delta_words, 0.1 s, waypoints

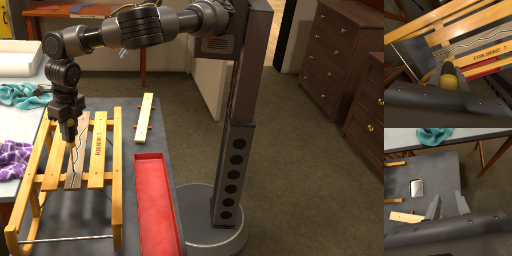R -300 748 1821, -55 82 -17, -30 -1 95, 34. L -322 663 952, 0 100 0, 42 0 91, 29. Base. Camera 1744, 5 54 84, 100 -8 0

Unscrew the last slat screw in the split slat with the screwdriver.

R right 1 L left 1 up 1 away 1 cw 29 close 29 B500500500
